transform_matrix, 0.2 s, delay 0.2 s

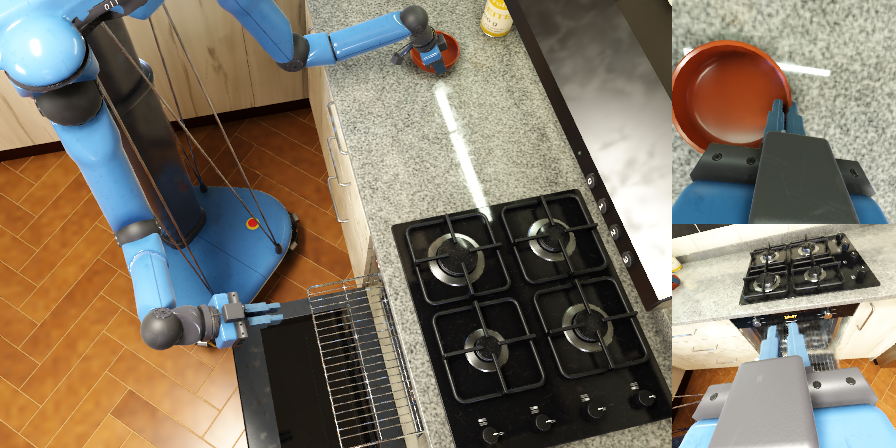R 552 -288 1120, 60 69 -40, 75 -66 0, 14. L 483 607 926, 33 31 -89, 68 -74 -1, 7. Camera 853 -567 2338, -22 38 -90, 85 53 2
right matrix: 0.259 0.753 0.605 0.552 0.301 -0.658 0.690 -0.288 0.918 0.003 -0.397 1.120; gripper: 0.014
left matrix: 0.658 0.678 0.329 0.483 0.601 -0.735 0.314 0.607 0.454 -0.008 -0.891 0.926; gripper: 0.007

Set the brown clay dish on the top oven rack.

right matrix: 0.259 0.753 0.604 0.552 0.302 -0.658 0.690 -0.288 0.918 0.003 -0.398 1.120
left matrix: 0.656 0.678 0.330 0.483 0.604 -0.735 0.309 0.606 0.453 -0.004 -0.892 0.933; gripper: 0.000
